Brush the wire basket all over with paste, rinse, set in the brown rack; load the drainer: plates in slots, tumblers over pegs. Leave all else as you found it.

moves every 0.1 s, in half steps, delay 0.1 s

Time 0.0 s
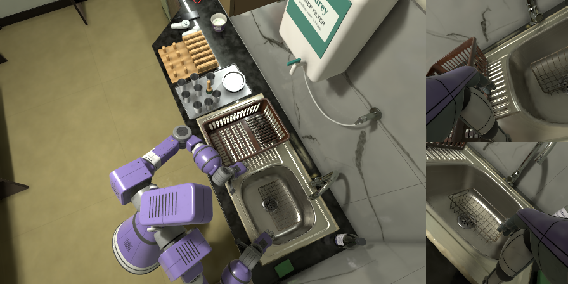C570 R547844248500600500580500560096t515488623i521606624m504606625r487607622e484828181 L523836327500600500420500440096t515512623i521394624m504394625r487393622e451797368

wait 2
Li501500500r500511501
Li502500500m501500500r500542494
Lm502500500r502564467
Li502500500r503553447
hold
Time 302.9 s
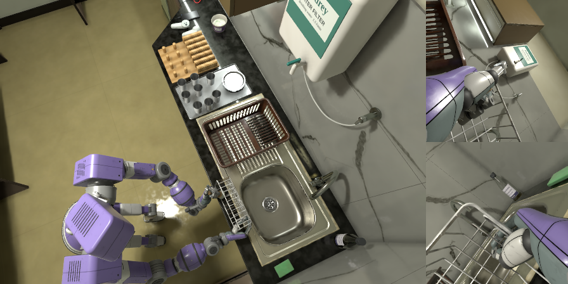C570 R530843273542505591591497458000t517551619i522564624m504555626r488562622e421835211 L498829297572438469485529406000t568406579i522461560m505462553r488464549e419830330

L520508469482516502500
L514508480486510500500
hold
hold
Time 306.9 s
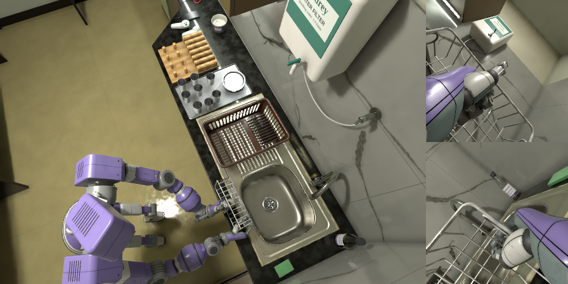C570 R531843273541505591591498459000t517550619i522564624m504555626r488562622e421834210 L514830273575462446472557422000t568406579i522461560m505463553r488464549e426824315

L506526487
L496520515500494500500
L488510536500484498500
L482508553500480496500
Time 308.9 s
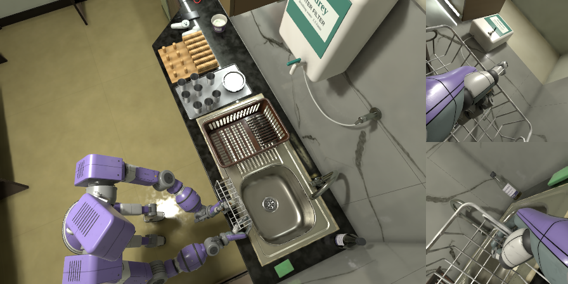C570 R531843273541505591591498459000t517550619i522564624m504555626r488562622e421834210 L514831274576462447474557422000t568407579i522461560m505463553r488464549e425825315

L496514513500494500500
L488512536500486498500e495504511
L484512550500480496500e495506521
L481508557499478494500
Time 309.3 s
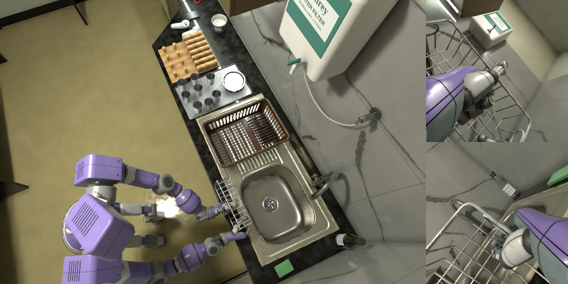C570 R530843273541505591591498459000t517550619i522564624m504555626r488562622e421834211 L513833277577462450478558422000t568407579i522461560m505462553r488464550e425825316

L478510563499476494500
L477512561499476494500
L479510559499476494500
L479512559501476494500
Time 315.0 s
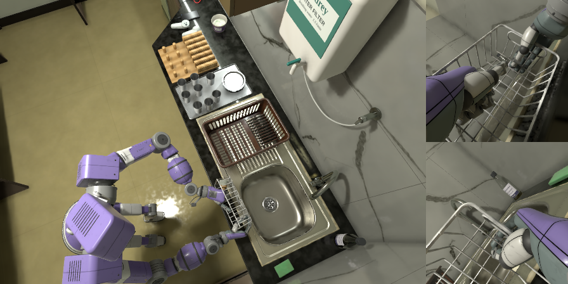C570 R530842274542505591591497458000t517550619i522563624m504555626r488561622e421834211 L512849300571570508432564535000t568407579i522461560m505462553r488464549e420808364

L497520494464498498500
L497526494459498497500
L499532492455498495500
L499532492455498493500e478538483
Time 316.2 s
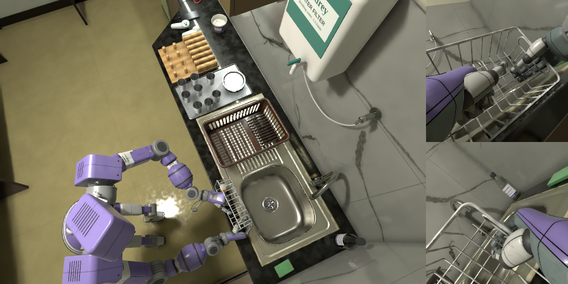C570 R531843273542505591591497459000t517550619i522564624m504555626r488561622e421834210 L513854293572568488433573513000t568407579i522461560m505462553r488464549e418815359

L500474516537500504500
L500476516535500504500
L495486523525500503500
L491494527
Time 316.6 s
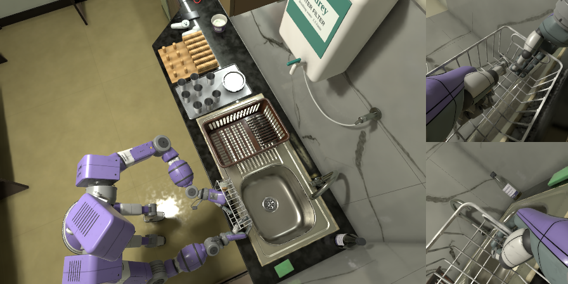C570 R531843273541505591591497459000t517550619i522564624m504555626r488561622e421834210 L513848297571570506432566531000t568407579i522461560m505462553r488464549e421809362

L492506517492500499500
L497514506478500499500
Rt502513494i499485494 L498524496466500498500
L497530494459498497500e479534491
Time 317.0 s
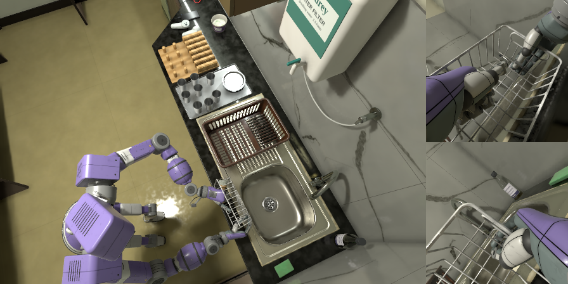C570 R530842274542505591591497458000t517549619i522563624m504554626r488561622e421834211 L511850298571571501432568527000t568407579i522461560m505462553r488464549e418812363

L497532494457498495500e478536487
L499530494455500495500
L499528492459500495500
L501522488465500496500
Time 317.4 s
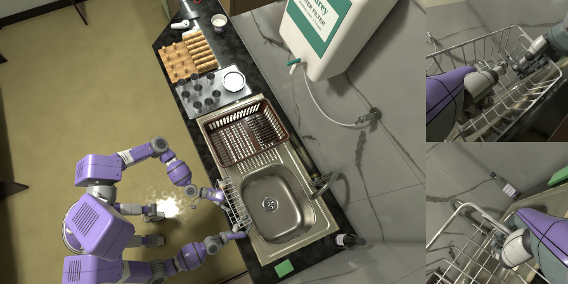C570 R531843274542505590591497458000t517550619i523564624m504555626r488561622e421834211 L511856295572567482433574506000t568407579i522461560m505462552r488464548e414819359

L506510483484500498500
R500500496 L510494483504502500500
L509480491522502501500
L503476506532502502500
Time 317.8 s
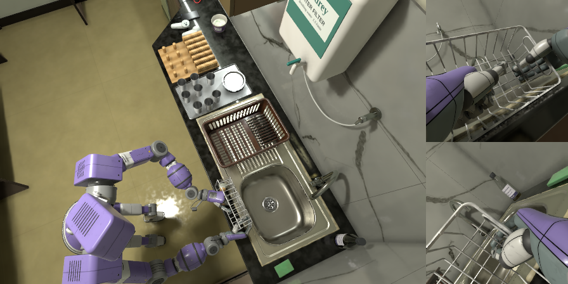C570 R531843273542505591591497458000t517550619i523564624m504555626r488561622e421834211 L513856291573566479433574503000t568407579i522461560m505462553r488464549e416819357

L500474514537502504500
L502472516539500503500
L502474516539500503500
L500478516535500504500
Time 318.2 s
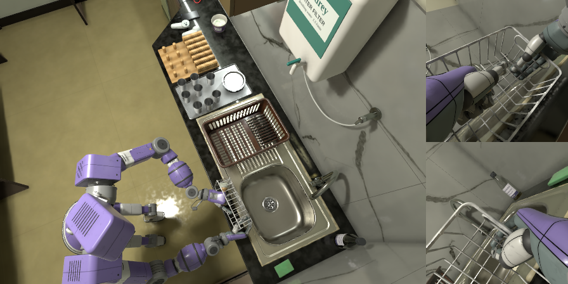C570 R531843273541505591591497459000t517550619i523564624m504555626r488561622e421834210 L513851295571570498432570523000t568407579i522461560m505462553r488464549e420812361

L495484523523500503500
L489494528
L492506517492500499500
L497514504475498497500
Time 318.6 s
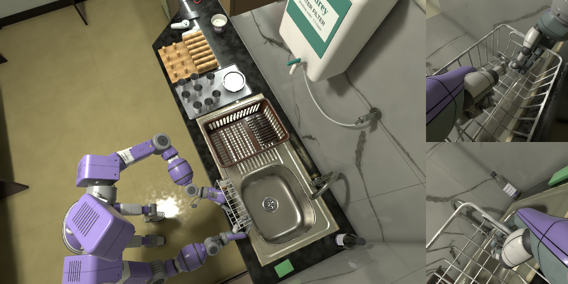C570 R530842274541505591591497459000t517550619i523563624m504555626r488561622e421834211 L512848299570571507431565533000t568407579i522461560m505462553r488464549e419809364

L498524496465498496500
L497530494461500497500e481532492
L498520500471500497500
L499510504
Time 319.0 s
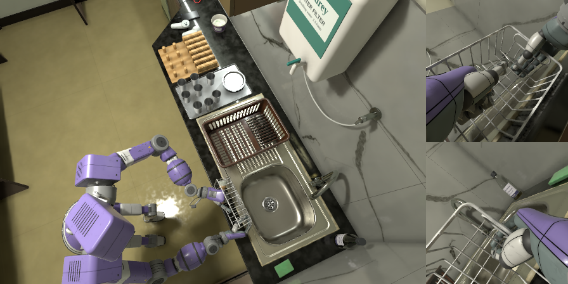C570 R530843274542506591591498458000t517550619i523563624m504555626r488561622e421835211 L511852296571570493432571518000t568407579i522461560m505462552r488464549e417814362

hold
hold
L500514500479500496500
L499524494463500496500
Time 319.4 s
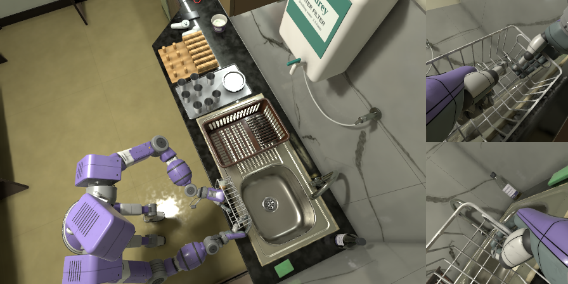C570 R530843274542505590591497458000t517550619i523564624m504555626r488561622e421835211 L511853296572569491432572516000t568407579i522461560m505462552r488464549e416816361

L499528490461500497500
L501522488467500496500
L506510485486500498500
L510494483506502499500
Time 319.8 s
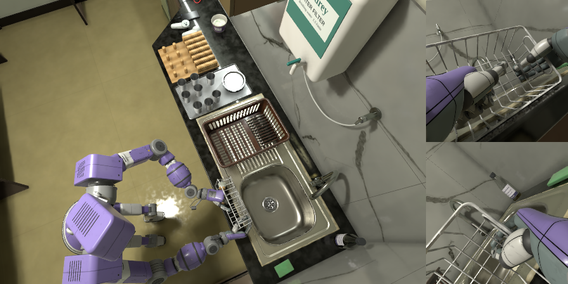C570 R531843273543505590590497457000t517550619i523564624m504555626r488561622e421835211 L511858293573564477434575499000t568407579i522461560m505462552r488464548e413822357

L509480491524502501500
L503476506535502504500
L502472514537500504500
L500474514537500504500
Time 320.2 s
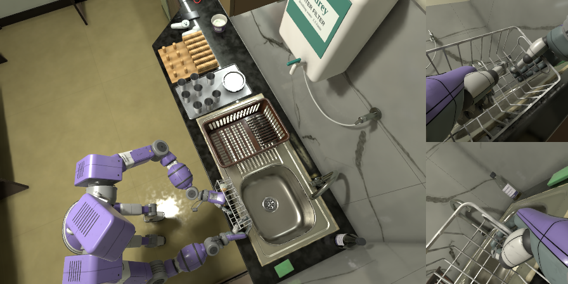C570 R531843273542505591591497459000t517550619i523564624m504555626r488561622e421834210 L513853293572569489433573514000t568407579i522461560m505462552r488464549e417816359

L500474516537502504500
L500476518535502504500
L495486523523500503500
Rt503513494m500489495 L491496527
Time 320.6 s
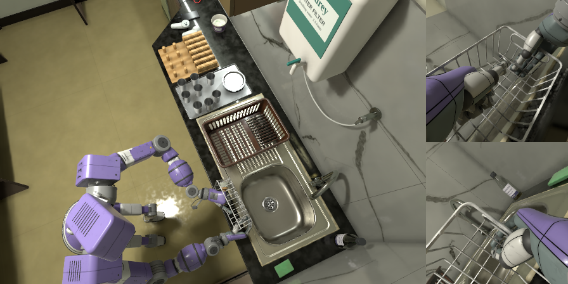C570 R531843273541505591591497459000t517550619i523564624m504555626r488561622e421834210 L513848297571571506432566532000t568407579i522461560m505462552r488464549e420810363

L492508515490500499500e487500512
L497516504475498497500e484514502
Rm502491496 L498524496465498496500
L497530492459498497500
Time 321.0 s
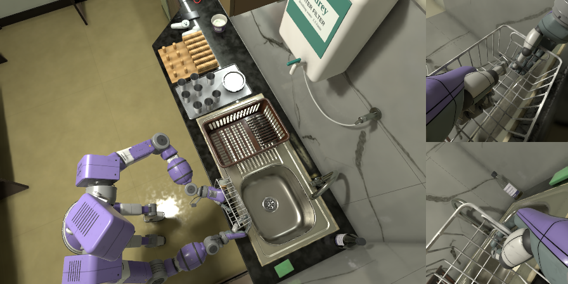C570 R530842274542505591591497459000t517549620i523564624m502555626r488561622e421834211 L511850298571571501432568526000t568407579i522461560m505462552r488464549e418812363

L497532494455500495500
L497532492455500495500
Rm501489494 L499528490459500495500
L501522488467500496500
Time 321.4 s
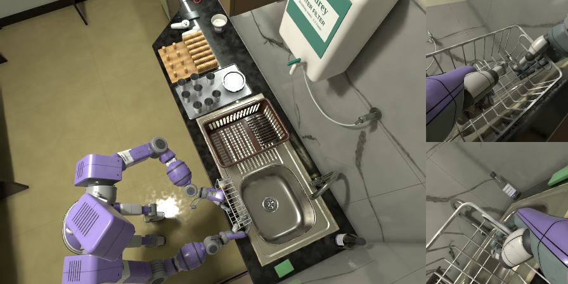C570 R530843274542505590591497458000t517550619i523564624m504555627r488561622e421835211 L511856295572567482433574506000t568407579i522461560m505462552r488464548e413820359

L506508485486500498500
L510492483508502499500
L509480491524502501500
L505474505532502502500
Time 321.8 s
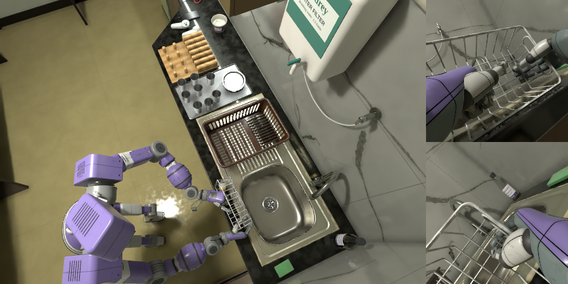C570 R531843273542505591591497458000t517550619i523564624m504555626r488561622e421834211 L513856291573566480434575504000t568407579i522461560m505462552r488464549e415820357

L502472514537502504500
L500472516539500503500
L500474516539500503500
L498478516535500504500
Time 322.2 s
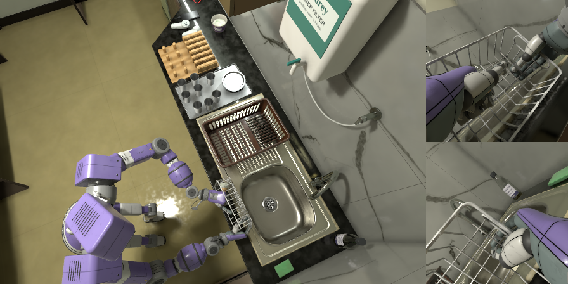C570 R531843273541505591591497459000t517550619i523564624m504555626r488561622e421834210 L513851295571570499432570524000t568407579i522461560m505462552r488464549e419813361

L495486523521500504500
L491496527
L492508515490500499500e490500513
L497518504475500497500
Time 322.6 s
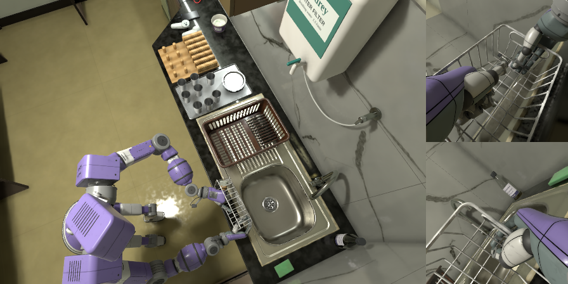C570 R530842274541505591591497459000t517550620i523564624m504555626r488561622e421834211 L512848299570571507431565532000t568407579i522461560m505462552r488464549e419810364

L498526496463500496500
L497530494457498497500
L497532494455498495500
L499530492457500495500
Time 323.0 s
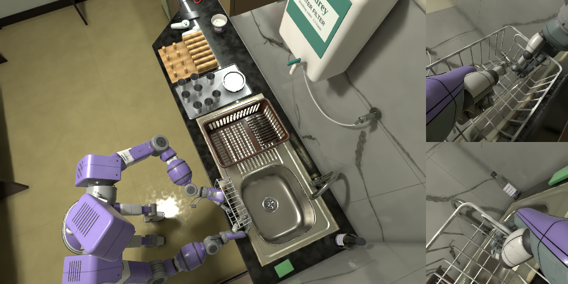C570 R530843274542505591591497458000t517550620i523564624m504555626r488561622e421835211 L511853296571570491432572516000t568407579i522461560m505462552r488464549e415817361

L499528492459500495500
L499522492467500496500
L498516498480500498500
hold
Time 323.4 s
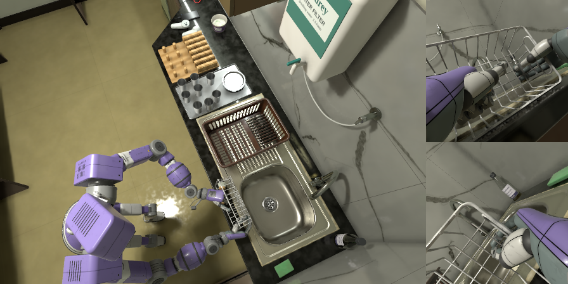C570 R531843274543505590590497457000t518550619i523564624m504555626r488561622e421835211 L511858293573564476434575498000t568407579i522461560m505462552r488464548e412822358

L499502504494502499500
hold
hold
L503500496
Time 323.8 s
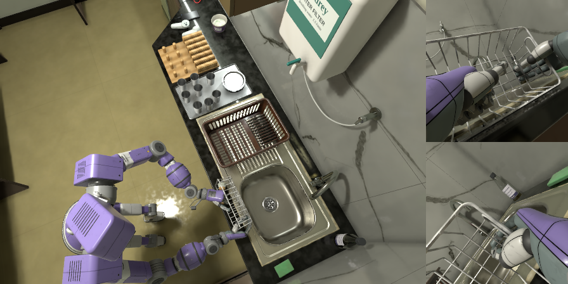C570 R531843274543505590590497457000t518550619i523564624m504555626r488561622e421835212 L511858293573564475434575498000t568407579i522461560m505462552r488464548e412823358

L502494482
L485484464492498499500
L466472450490496497500
L451454446487494496500
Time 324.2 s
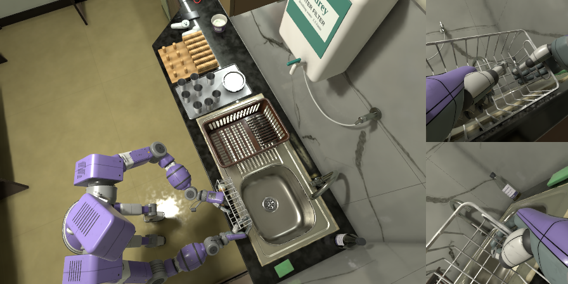C570 R531843273542505591591497458000t517550619i523564624m504555626r488561622e421834210 L509856288573563474434575494000t568407579i522461560m505462552r488464549e412824355

L445436448485492496500e493510493
L453422459481492496500e497504494
R500498500 L459410465477490497500e501506488
R500488500 L466404472473488497500
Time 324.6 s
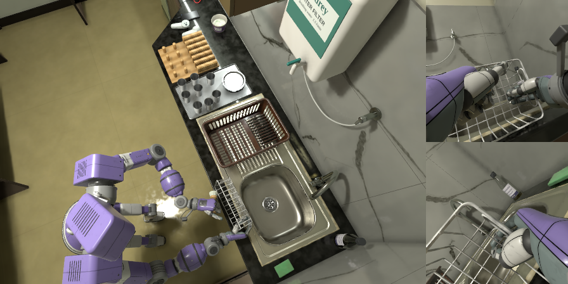C570 R531843273541505591591497459000t517550619i523564624m504555626r488561622e421834210 L499840278577557471437575481000t568407579i522461560m505462552r488464549e411826353

R500474498 L471406475469488498500
R495456495501502492500 L475404481466488498500
R491448491502506482500 L480408488464488500500
R487444490503508473500 L487412496464490500500
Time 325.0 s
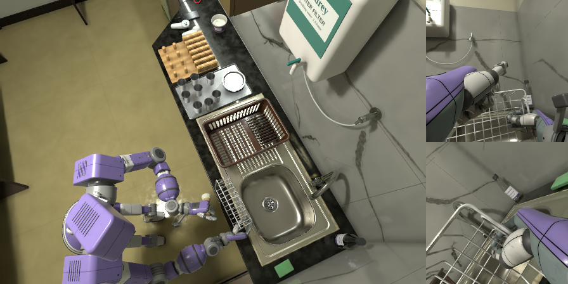C570 R530836272543504590590493458000t517550620i523564624m504555626r488562622e420835209 L493820273580549465440568458000t568407579i522461560m505462552r488464549e412829347

R486448484502510468500t504514493m501489496 L492418501466492500500e519500473
R484454482502512466500 L497424504464492500500e519496475
R482458484502512464500 L501426510462492501500
R480462486500512464500 L506432515462494501500
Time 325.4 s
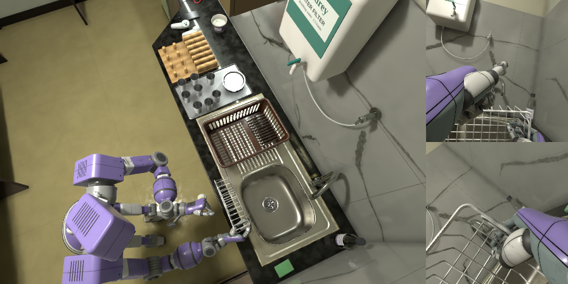C570 R527824269549492587583472451000t517550620i523564624m504556627r488562622e412840221 L491802273582539458443553438000t568407579i522461560m505462552r488464549e415829342

R478466489498510464500m500488494e482506551 L510440519464496500500
R478466489496510464500e492502529 L515444524464496500500
R479466491494510465500e500500514 L518450528464494500500
R479470495494508465500m501490495e504498503 L522458532464494500500
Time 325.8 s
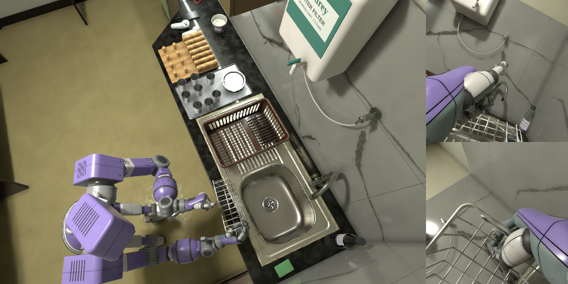C570 R523817266552482583568449447000t517550620i523564624m503555627r488562622e410841229 L494788278583527452445533423000t568407579i522461560m505462552r488464549e418828338

R477472497492506465500e509498495 L524464535464496500500
R477472497492506465500e512496486 L529470541464496500500
R478474499490504465500e514494486 L531476542464494500500
R478474501488504465500 L536482546462494501500
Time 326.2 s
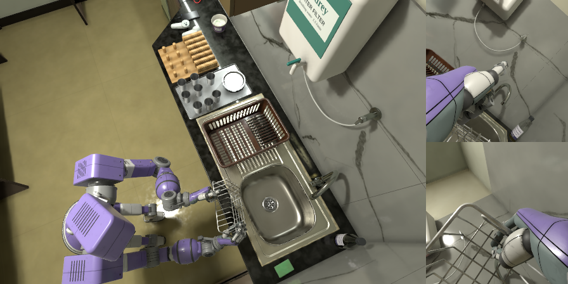C570 R518810265550474582549430448000t517550620i523564624m503555627r488561622e412840226 L500781285585514449448511416000t568407579i522461560m505462552r488464549e419828336

R478478505486502465500 L538490550464494500500
R477480507486502465500 L541496555464492500500
R477484509484500468500 L541502555464492498500
R479484511482500468500 L545510557464492498500
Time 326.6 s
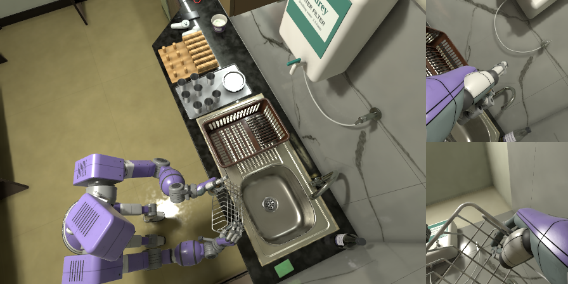C570 R512806266545472585527414457000t517550620i523564624m503555627r488561622e416838225 L509778296587500451452486414000t568407579i522461560m505462552r488464549e418829336

R479484513482498468500 L548516559464492498500
R482486516480498468500 L550522562466490498500
R482490518478496470500 L552528562466488498500e500500502
R484498520478494472500 L543526551472490499500
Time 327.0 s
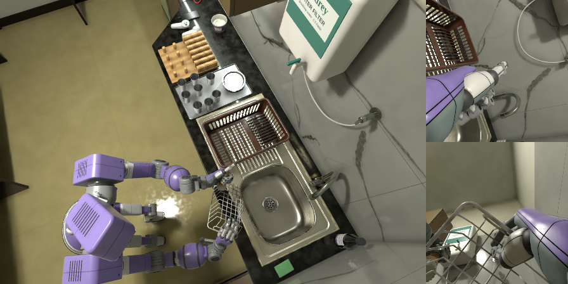C570 R508803270538475589506404471000t518550620i523564624m503555627r488561622e421836221 L520782310590487459457464417000t568407579i522461560m505462552r488464549e418829335

R484506520476494473500 L529518537482492500500
R488506518481496478500 L514510518490496499500
R492508513486496484500
R495504507
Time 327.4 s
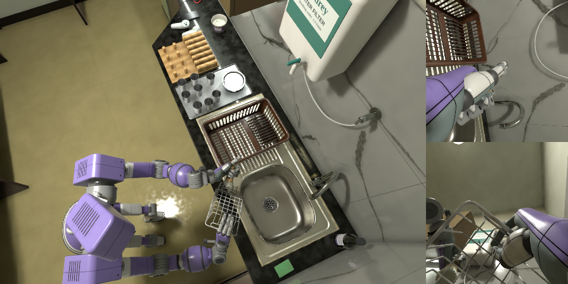C570 R505805274531483594489402486000t518550619i523564624m503555627r488561622e425832219 L525785317592481465460454421000t568407579i522461560m505462552r488464549e418829335

R498500502 L498500500
R500500500500500500500
hold
R500500500
R500510502500502496500
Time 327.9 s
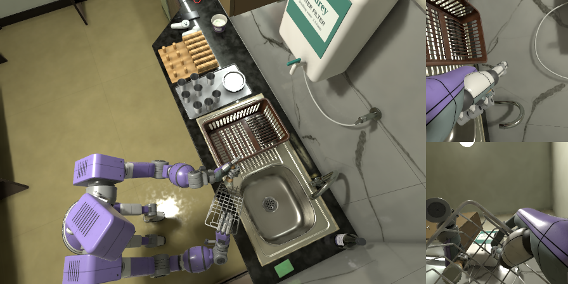C570 R504805274530485594487402488000t518550619i523564624m503555627r488561622e426832219 L525785317592481465460454421000t568407579i522461560m505462552r488464549e418829335

R498522502501502494500 L500506498e499498508
R498524502501502496500 L496528486502498498500e489506509
R500520502 L493554477501496496500e475520497
R500510500500500498500 L491576475500504496500e459530495
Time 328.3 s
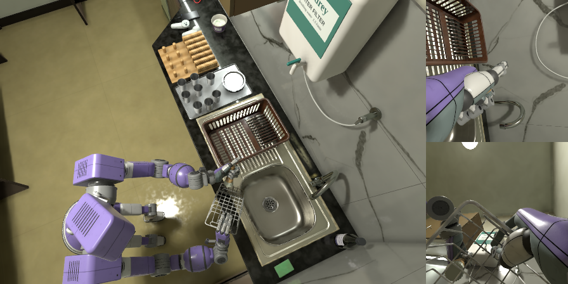C570 R504809275531484594484402489000t518550619i523564624m503555627r488561622e426832220 L525789315592481466460455420000t568407579i522461560m505462552r488464549e415831335

Rt501513493i498483494 L491584479500512498500
L492574483498512500500
L494554483498508502500
L496534484
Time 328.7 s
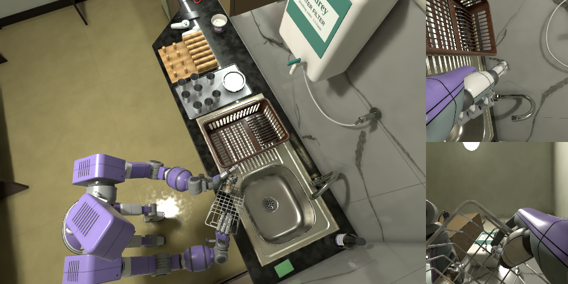C570 R504810275530484594483402488000t518550619i523564624m503555626r488561622e427831220 L523805310589479460455454423000t568407579i522461560m505462552r488464549e407836335

L497516488
L497510492
hold
hold
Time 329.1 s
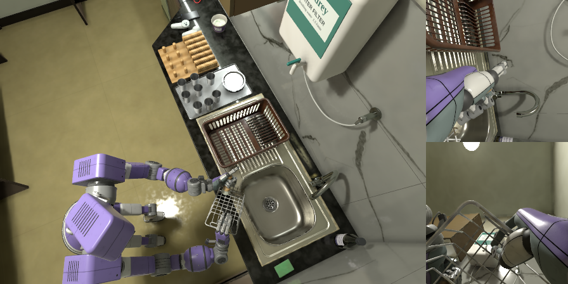C570 R504810274530483594483402488000t518551619i523564624m503555626r488561622e427831220 L522808309589480459454455424000t568407579i522461560m505462552r488464549e407836335

L498512498
L497520504
L502532518498498500500
L510544531
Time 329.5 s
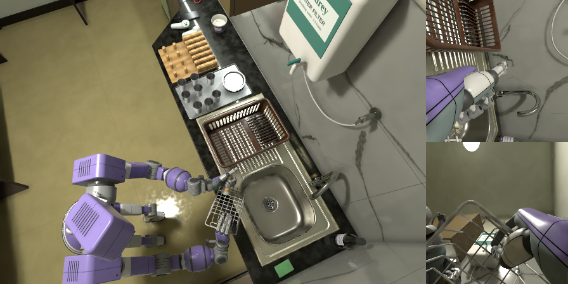C570 R504810274530483594483402488000t518550619i523564624m503555626r488561622e427831220 L522809310589480458454454424000t568407579i522460560m506463553r489465549e406836337

L513548539500496502500
L511544537
L510528531
Rt500513493m502490495r501496499 L509506523500498500500
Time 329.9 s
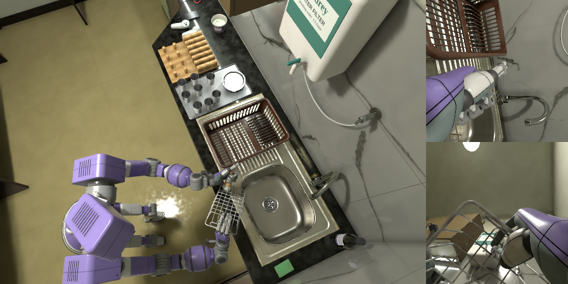C570 R504810274530483594483402488000t518550619i523564624m503555626r488561622e427831220 L525816318590482459456453424000t568407579i522460560m506463553r489464549e405836341

L499476494500498498500
L487448463499500494500
L481438442499502494500
L478442438501502494500
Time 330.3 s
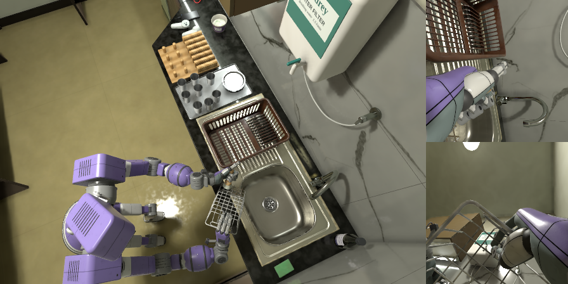C570 R504810275530484594483402488000t518550619i523564624m504555626r488561622e427831220 L524810314589480459455453424000t568407579i522461560m505462553r488464549e406836338

L481466446
L487490457e504504479
L496510480e498502496
L502522504e493502507
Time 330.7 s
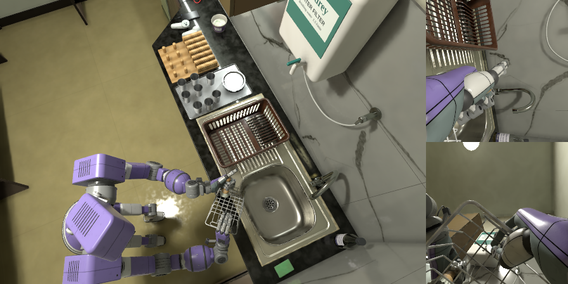C570 R504810274530484594483402488000t518550619i523564624m504555626r488561622e427831220 L520803304588479458453455424000t568407579i522461560m505462552r488464549e408836335

Rt499512494m501489495r501495498 L506536519498500502500e492500519
L512546533499498504500e491500525
L515548538e488500520
L515550540500496502500e486502514
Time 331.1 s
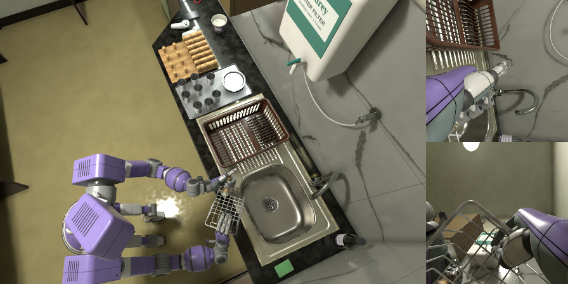C570 R504810274530483594483402488000t518550619i523564624m504555626r488561622e427831220 L522808310589480458454454424000t568407579i522460560m506462553r489464549e407835340

L513548539500496502500
L511546537
L510528533
L509506525500498500500
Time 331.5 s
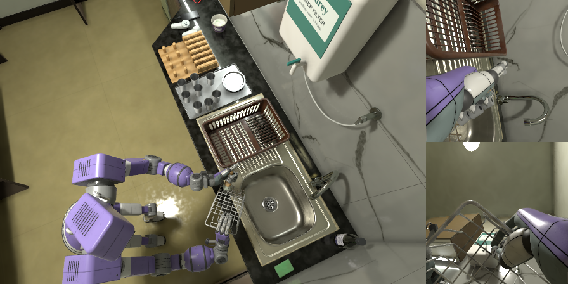C570 R504810274530484594483402488000t518550619i523564624m504555626r488561622e427831220 L525816318590482459456453424000t568407579i522461560m506462553r488464549e405834344

L499474494500498498500
L487450463500500496500
L479440442499502494500
L478438434499502494500
